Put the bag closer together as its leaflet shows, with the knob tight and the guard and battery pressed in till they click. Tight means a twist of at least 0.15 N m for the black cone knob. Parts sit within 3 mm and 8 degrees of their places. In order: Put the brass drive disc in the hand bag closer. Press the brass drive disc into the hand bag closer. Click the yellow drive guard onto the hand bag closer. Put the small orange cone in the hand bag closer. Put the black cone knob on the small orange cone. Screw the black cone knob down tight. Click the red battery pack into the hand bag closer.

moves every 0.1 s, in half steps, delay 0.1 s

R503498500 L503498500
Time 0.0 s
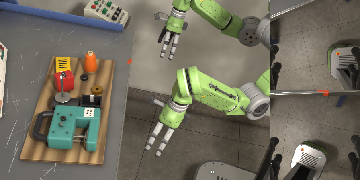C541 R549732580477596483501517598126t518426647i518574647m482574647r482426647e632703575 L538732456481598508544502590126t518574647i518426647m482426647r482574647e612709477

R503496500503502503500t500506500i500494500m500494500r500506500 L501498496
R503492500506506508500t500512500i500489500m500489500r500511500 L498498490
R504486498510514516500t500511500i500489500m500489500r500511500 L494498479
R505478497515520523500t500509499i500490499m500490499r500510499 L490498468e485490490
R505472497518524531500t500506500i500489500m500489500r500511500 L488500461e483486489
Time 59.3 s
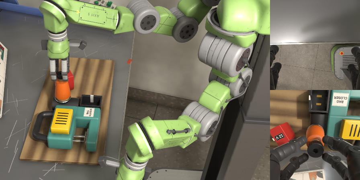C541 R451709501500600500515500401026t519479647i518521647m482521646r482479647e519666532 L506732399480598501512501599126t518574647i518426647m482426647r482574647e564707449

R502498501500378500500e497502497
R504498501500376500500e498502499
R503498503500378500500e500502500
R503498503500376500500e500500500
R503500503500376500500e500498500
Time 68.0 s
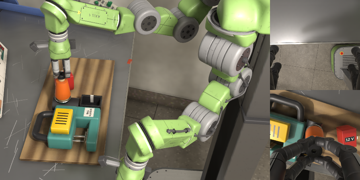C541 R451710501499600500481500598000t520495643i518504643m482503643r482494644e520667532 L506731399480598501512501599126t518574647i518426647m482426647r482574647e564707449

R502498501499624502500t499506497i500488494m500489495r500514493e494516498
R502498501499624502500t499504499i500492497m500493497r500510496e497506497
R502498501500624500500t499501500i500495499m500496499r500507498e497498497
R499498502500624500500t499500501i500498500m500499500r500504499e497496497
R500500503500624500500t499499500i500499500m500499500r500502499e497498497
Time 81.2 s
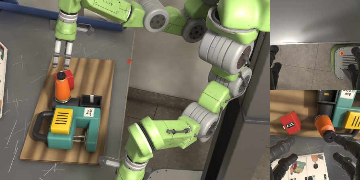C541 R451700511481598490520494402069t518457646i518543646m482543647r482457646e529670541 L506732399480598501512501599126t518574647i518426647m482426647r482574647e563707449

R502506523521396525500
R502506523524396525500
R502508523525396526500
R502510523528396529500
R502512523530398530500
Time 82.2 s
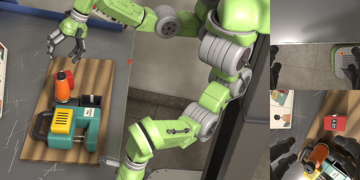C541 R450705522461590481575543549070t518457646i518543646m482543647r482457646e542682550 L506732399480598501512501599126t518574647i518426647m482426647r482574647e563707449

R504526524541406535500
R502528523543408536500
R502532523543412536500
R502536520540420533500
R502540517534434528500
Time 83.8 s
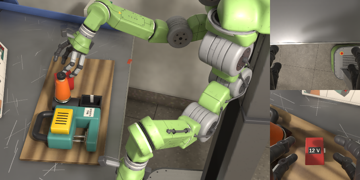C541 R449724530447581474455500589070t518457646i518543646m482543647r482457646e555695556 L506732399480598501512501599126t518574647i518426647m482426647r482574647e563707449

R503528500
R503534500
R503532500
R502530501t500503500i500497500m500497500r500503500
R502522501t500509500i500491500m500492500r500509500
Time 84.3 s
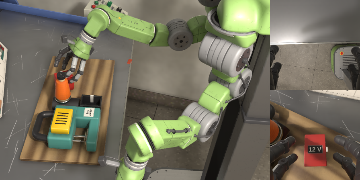C541 R449731530447581474455500589070t518457646i518543646m482543647r482457646e557699556 L506732399480598501512501599126t518574647i518426647m482426647r482574647e563707449

R503518503t500512500i500488500m500488500r500512500
R503512503t500512500i500488500m500488500r500512500
R502506501t500501500i500498500m500498500r500502500
Rt500510498i500485497m500485497r500515497
Rt500502500i500498500m500497500r500502500
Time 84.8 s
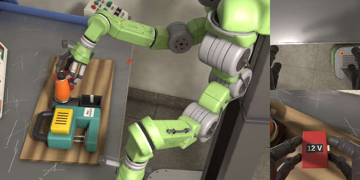C541 R449735530447581474455500589045t518470646i518531646m482531647r482469647e557702556 L506732399480598501512501599126t518574647i518426647m482426647r482574647e563707449

Rt500504500i500500501m500496500r500504500
Rt500512497i500481495m500481495r500519495
Rt500526490i500462484m500463484r500538484
R502500501t500532485i500454475m500454475r500545476
Rt500528488i500459480m500459480r500541480
Rt500524491i500464484m500464484r500536484
Rt500522492i500466486m500466486r500534486
Rt500521493i500468487m500468487r500532487
R503496503t500520493i500469488m500469488r500530488
R504486501i500470488m500470488
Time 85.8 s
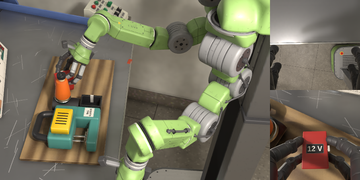C541 R449735530447581474455500589038t518473646i518527646m482527646r482473646e557702556 L506732399480598501512501599126t518574647i518426647m482426647r482574647e563707449

R508470499500502500500t500519493
R522454492500504500500m500471489r500529489
R542446481500508500500
R564444467500514500500t500520493m500470488r500530488
R580444455500520500500
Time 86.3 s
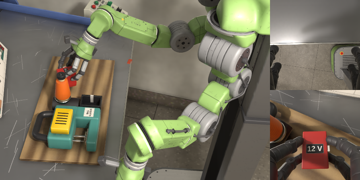C541 R453728528447581475458500591038t518473646i518527646m482527646r482473646e560700555 L505732399480598501512501599126t518574647i518426647m482426647r482574647e563707449

R586448444500524500500
R585454436500528500500
R576462428500532500500
R564468423500534500500
R543480427498532499500
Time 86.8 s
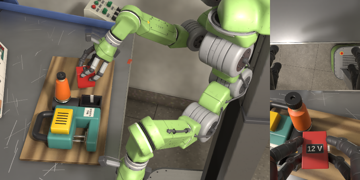C541 R473716514442581488479499598038t518473646i518527646m482527646r482473646e571698555 L506732399480598501512501599126t518574647i518426647m482426647r482574647e563707449

R523494435498528499500
R506512453498522499500
R500522466500516500500
R498524483
R499516494
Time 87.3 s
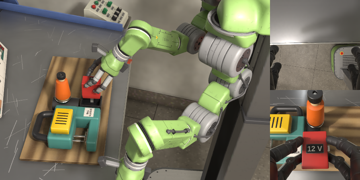C541 R478717499441581502502500600038t518473646i518527646m482527646r482473646e566697548 L506732399480598501512501599126t518574647i518426647m482426647r482574647e563707449

hold
R503500503
hold
hold
hold
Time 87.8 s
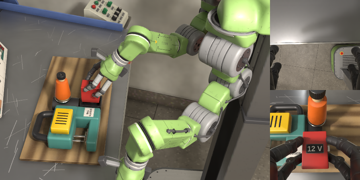C541 R478719499441581502503500600038t518473646i518527646m482527646r482473646e565698547 L506732399480598501512501599126t518574647i518426647m482426647r482574647e563707449

R504500501
R504504501500502500500
R504508501e497516497 Le500498500
R502508501e497520497 Le500496500
R502510501
R503508503
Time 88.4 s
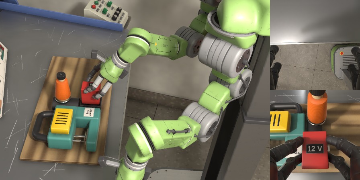C541 R478721498441581502503500600038t518473646i518527646m482527646r482473646e565700547 L506732399480598501512501599126t518574647i518426647m482426647r482574647e563707449

R503510503
R503508503
R503510503
R503508503
R503510503
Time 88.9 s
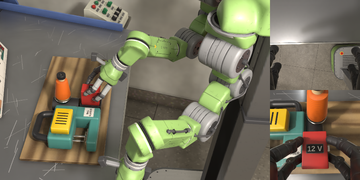C541 R478724499441581502503500600038t518473646i518527646m482527646r482473646e565702547 L506732399480598501512501599126t518574647i518426647m482426647r482574647e564707449

R503510503
R503514503
R502514501
R502514501
R503514503
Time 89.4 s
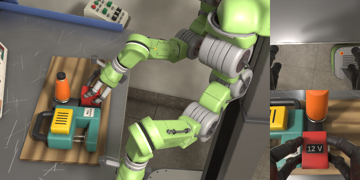C541 R477726499441581502504500600038t518473646i518527646m482527646r482473646e566703548 L506732399480598501512501599126t518574647i518426647m482426647r482574647e563707449

R503518503
R502522501
R502524501
R502526501
R502524501
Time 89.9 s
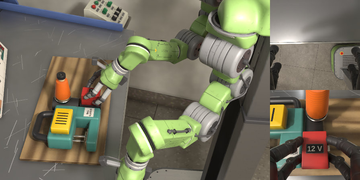C541 R478728499441580502503500600038t518473646i518527646m482527646r482473646e566704548 L506731399480598501512501599126t518574647i518426647m482426647r482574647e563707449

R503524503
R503522503
R503526503i500469487r500531488
R502530501
R502534501t500521493m500469488
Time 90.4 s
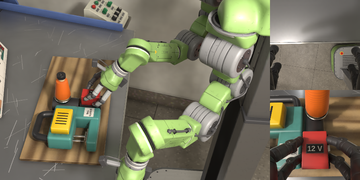C541 R478730499440580502503500600038t518473646i518527646m482527646r482473646e567705548 L506731399480598501512501599126t518574647i518426647m482426647r482574647e563707449

R500498500500500500500
R502498501500500497500t500521492i500467487m500467487r500532487
hold
hold
hold
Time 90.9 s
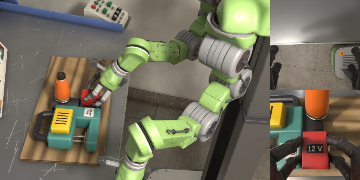C541 R477730499441581502504500600038t518473646i518527646m482527646r482473646e567705548 L505732399480598501512501599126t518574647i518426647m482426647r482574647e563707449

hold
R503498500501500498500t500522492r500533486
R503494500
hold
hold
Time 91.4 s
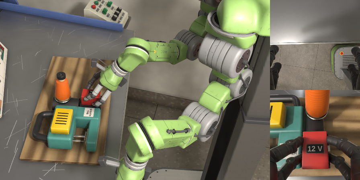C541 R477730498442581502504500600038t518474646i518527646m482527646r482473646e566704548 L506732399480598501512501599126t518574647i518426647m482426647r482574647e563707449

hold
R503500503t500511497i500482495m500482495r500517495
R503502503t500501500i500499500m500499500r500501500
Rt500499500i500501500m500501500r500499500
Rt500499500i500501500m500501500r500499500
Rt500498500i500501500m500501500r500499500
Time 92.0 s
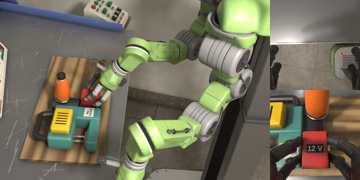C541 R478730498441581502504500600041t518472646i518529646m482529646r482472646e566704548 L506732399480598501512501599126t518574647i518426647m482426647r482574647e563707449

R502502501t500498500i500502500m500502500r500498500
Rt500491500i500509500m500509500r500491500
Rt500490500i500510500m500511500r500489500
Rm500511500
R502492501m500505500
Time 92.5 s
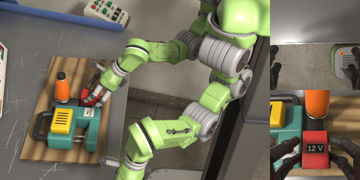C541 R478730498441581502504500600059t518462646i518538646m482538646r482463646e566704548 L506732399480598501512501599126t518574647i518426647m482426647r482574647e563707449

R503480503m500501500r500499500
R503464503
R505448504e491494492
R509434511e488500490 Le500498500
R519426524
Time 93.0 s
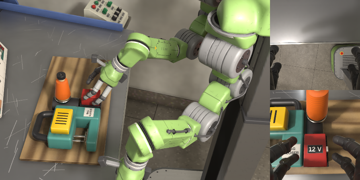C541 R478724499441581502503500600063t518461646i518540646m482540646r482460646e565703547 L506732399480598501512501599126t518574647i518426647m482426647r482574647e563707449

R526428532
R529434534
R526448532500500500500
R521458528
R516470521
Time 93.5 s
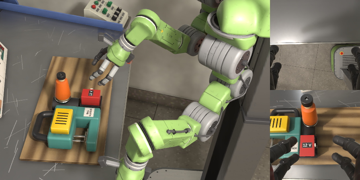C541 R483707505441581502503500600063t518460646i518540646m482540646r482460646e567699549 L506732399480598501512501599126t518574647i518426647m482426647r482574647e564707449

R511480515
R506490508
hold
R503498503
hold
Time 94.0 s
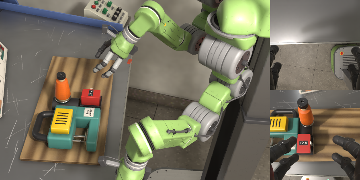C541 R485703508441581502503500600063t518460646i518540646m482540646r482460646e567698549 L506732399480598501512501599126t518574647i518426647m482426647r482574647e564707449

hold
hold
hold
hold
hold
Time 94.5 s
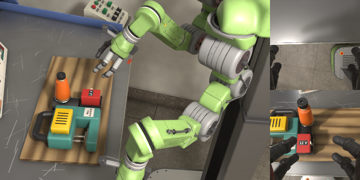C541 R485703508441581502503500600063t518460646i518540646m482540646r482460646e567698549 L506732399480598501512501599126t518574647i518426647m482426647r482574647e564707449

hold
hold
hold
hold
hold
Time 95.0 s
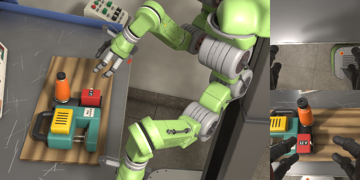C541 R485703508441581502503500600063t518460646i518540646m482540646r482460646e567698549 L506732399480598501512501599126t518574647i518426647m482426647r482574647e564707449

done
